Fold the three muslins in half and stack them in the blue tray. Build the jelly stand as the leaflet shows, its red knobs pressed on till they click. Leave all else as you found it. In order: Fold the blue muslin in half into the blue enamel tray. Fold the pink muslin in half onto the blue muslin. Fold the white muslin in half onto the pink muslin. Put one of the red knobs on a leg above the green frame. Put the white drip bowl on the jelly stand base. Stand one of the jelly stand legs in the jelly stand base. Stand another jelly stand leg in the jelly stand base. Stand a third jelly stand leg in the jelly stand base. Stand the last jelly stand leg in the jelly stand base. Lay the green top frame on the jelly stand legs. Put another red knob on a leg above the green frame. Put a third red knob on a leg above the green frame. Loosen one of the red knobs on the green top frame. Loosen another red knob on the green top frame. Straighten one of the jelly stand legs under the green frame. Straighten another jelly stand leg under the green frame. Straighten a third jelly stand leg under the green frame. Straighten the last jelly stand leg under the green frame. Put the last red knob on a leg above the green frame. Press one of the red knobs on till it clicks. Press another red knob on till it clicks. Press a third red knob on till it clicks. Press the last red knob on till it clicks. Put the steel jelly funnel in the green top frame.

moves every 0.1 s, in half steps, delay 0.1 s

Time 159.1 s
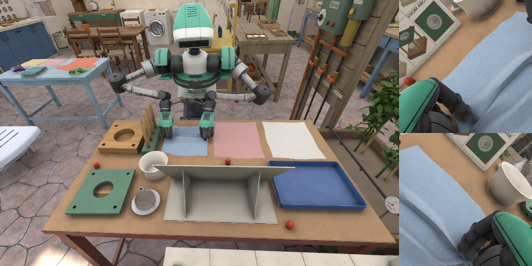C539 R455669456499600499507499400025t515519625i521562626m504556626r488551622l472590609e375617517 L502669453501600499522501597021t515475625i521446626m504432625r488447622l472445609e588637504

Ri500494500m500494499r500497500 Lt500493500i500506499l501504500
Ri500494500m500494500 Lt501492499
Ri500494500 Lt501491499
Ri500493499 Lt501490499l500501500
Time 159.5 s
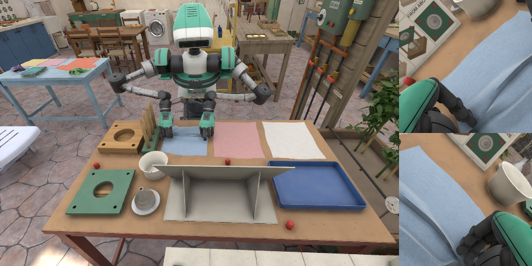C539 R455669456499600499507499400015t515522624i521555626m504548626r488547621l472590609e375617517 L502669453501600499522501597012t514469625i521452625m504432625r488453622l473450609e588637504

Ri500493498 Lt500490499
Rt501505500i499496499m500498499 Lt500489499
Rt501513498i499495498m500496498 Lt500489499
Rt502520495i499491496m501494497 Lt501487498
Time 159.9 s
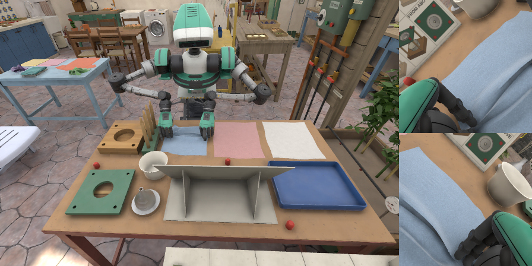C539 R455669456499600499507499400008t515525624i521549625m504547625r488547621l472590609e375617517 L502669453500600499522501597009t514466626i522452625m504432625r488453622l472451609e588637504

Rt502520494i499490495l500499500 Lt501488498i499500500r500494500l500497500
Ri499490496 Lt502483495i499505498m500502500r500495500l500494500
Lt502477491i498510496m500504499
Rl500498500 Lt503472489i498512495m501506499
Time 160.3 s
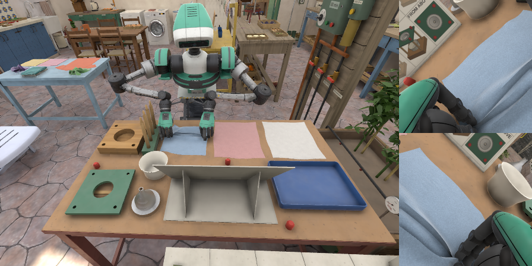C539 R455669456499600499507499400000t516532623i521547624m505546625r488547621l472589609e375617517 L502669453500600499522501597006t514463626i521450625m504433625r488448622l473447609e588637504

Rt501515495
R499506503t501516495i499490496 Li500513494m500502499
Rl500499500 Li501514494l500501500
Rl500499500 Lr500501500
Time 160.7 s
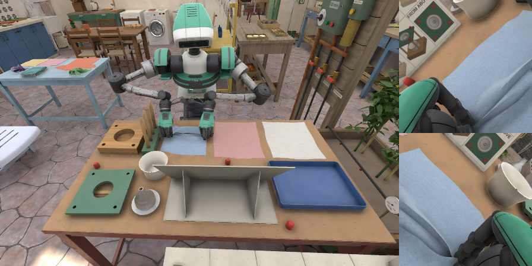C539 R455669456499600499507499400000t517532623i522546624m505546625r488547621l472587609e375617517 L502669453500600499522501597002t513460625i521449626m504438624r488448622l472445609e588637504

Rt500517495l500499500
Rl500499500
Rl500499500
Rl500499500
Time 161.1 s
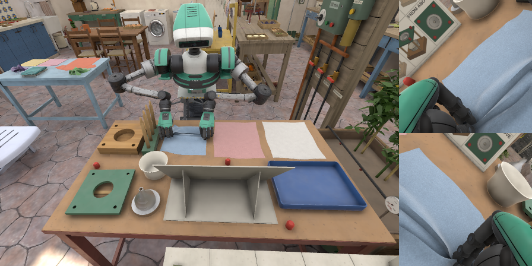C539 R455669456499600499507499400000t517532624i523545624m505545625r488547621l472585609e375617517 L502669453500600498522501597001t513460625i521449626m504438623r488449622l472446609e588637504

Rl500499500
Rt500517494
Rl500499500
hold
Rl500499500
Lt504476491
R501500502t500516495 L501498497t504477491i499514494
R501494502t500515496i496493497l500499500 L501492497t504478492i499514495
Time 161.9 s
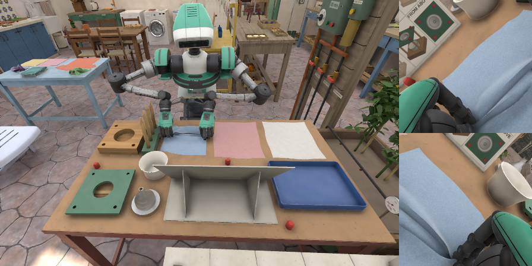C539 R455669456499600499507499400000t517532623i523545624m505545625r488547621l472583609e375617517 L502669453500600498522501597001t513459625i521448626m504438623r488449622l472446609e588637504

R500486500m499496498 L501484497t504479492
R500476500t500514496 L500476500t504481493
R500468500l500499500 L501470502i499514494
R500466500m501497498 L500466500
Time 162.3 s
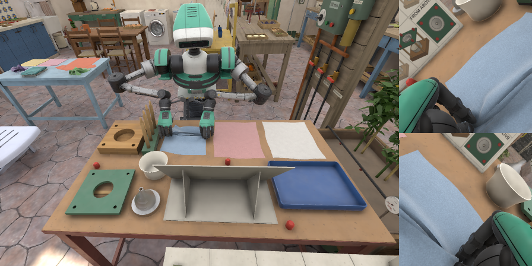C539 R455667456499600499507499400000t515533624i520546624m504545625r488547621l472582609e375616517 L502667452501600498522501597000t512457625i521447626m504438623r488449622l472446609e588636503

R500464500 L500464500t505483493
R500466500 L500466500i497514495
R500478500l500499500 L500476500
R500490500 Lt504484494
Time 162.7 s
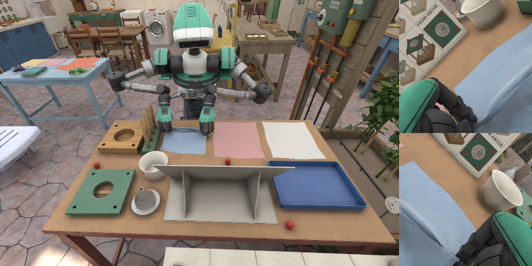C539 R455659456499600499507499400000t515533624i519546624m504545625r488547621l472581609e375614517 L502659452500600498522502597000t512456624i522447626m504437623r488449622l472446609e587633501

hold
Rt501513496l501499500
hold
Lm500500501
hold
R500496500 L501496502
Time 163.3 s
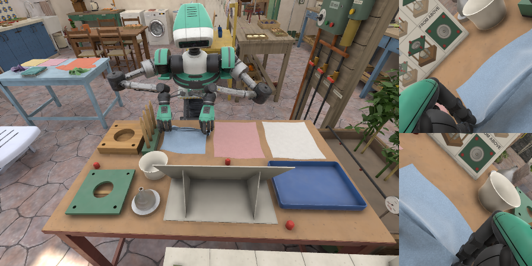C539 R455659456499600499507499400000t515533624i519546624m505545625r488547621l473580609e375614517 L502659452501600498522501597000t511456624i521448626m504437624r488449622l472446609e587633501

R500486500 L501486502
R502472499 L503472501
R504458499 L503458501
R507446495 L504446500
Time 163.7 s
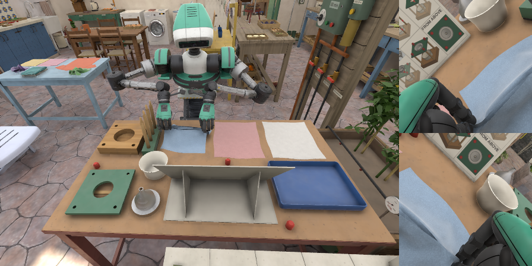C539 R455654456499600499507499400000t515533624i519546624m505545625r488547621l473580609e375612516 L502654453501600498522502597000t511456624i521448626m504437624r488449622l472446609e587632500

R507436495 L506436500e498470484
R507432495e508472486 L508432499e498466484
R509430495e509470486 L508430499
R510428494499500498500 L506428500
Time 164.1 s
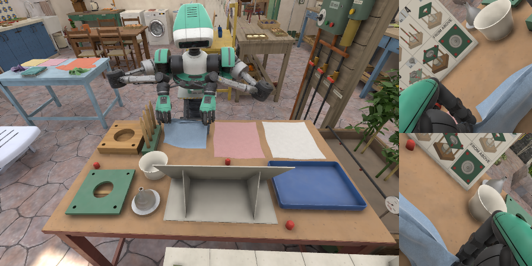C539 R457641455499600499507499400000t515533624i519546624m505545625r488547621l473580609e377607513 L504641453501600498522502597000t511456624i521448626m504437624r488449622l472446609e586626497

R509430495 L508430499
R509436495 L508436499
R508440493 L507442497
R507452495 L506452498
